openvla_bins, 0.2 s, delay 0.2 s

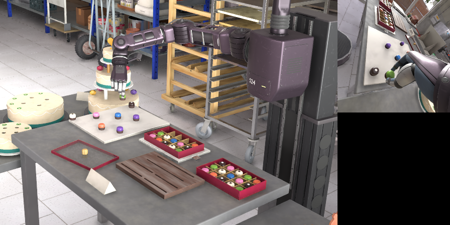R -182 -70 2227, -3 93 37, 5 38 -93, 11, tips 12 22 104, 13 55 105, 5 36 60, -8 34 53, -18 33 48. Base. Camera 828, 3 -93 -37

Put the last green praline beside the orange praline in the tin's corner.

149 138 102 128 126 127 0 128 128 128 128 128 128 128 128 128 128 128 128 128 128 128 128 128 128
